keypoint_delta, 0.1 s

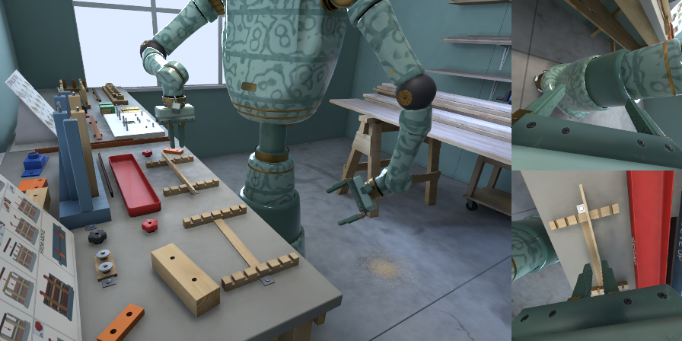R -239 330 962, 0 100 0, -87 0 -50, 18. L 294 519 933, -75 62 24, -23 -58 78, 110. Base. Camera 1258, 2 39 92, 100 -4 0

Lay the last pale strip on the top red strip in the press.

R499528501505501502497501497 L500500500 B500500500
